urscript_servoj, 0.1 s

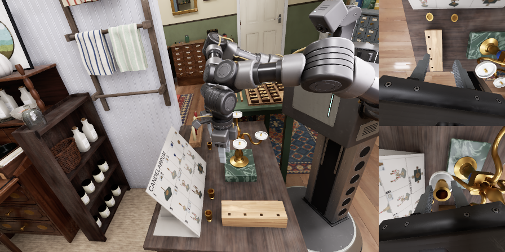R joints 122 23 -119 106 -66 26 90, 506 -181 232, -3 2 -100, -99 14 3, 38. L joints 125 0 -121 72 -71 43 -61, 582 68 310, -1 -1 -100, -66 -75 1, 49. Torso joints 659. Base. Camera 820 581 780, -21 -83 -51, -93 33 -15
servoj([2.1276, 0.3971, -2.0710, 1.8577, -1.1575, 0.4458, 1.5633]) # right
rq_move(168) # right
servoj([2.1798, 0.0016, -2.1143, 1.2617, -1.2436, 0.7509, -1.0718]) # left
rq_move(142) # left
set_torso([0.659])
set_base([0.000, 0.000, 0.0000])

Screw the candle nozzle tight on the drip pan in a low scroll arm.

servoj([2.1538, 0.3823, -2.1195, 1.8663, -1.1047, 0.4547, 1.0216]) # right
servoj([2.1780, 0.0017, -2.1142, 1.2620, -1.2425, 0.7494, -1.0710]) # left
set_base([0.000, 0.000, -0.0002])
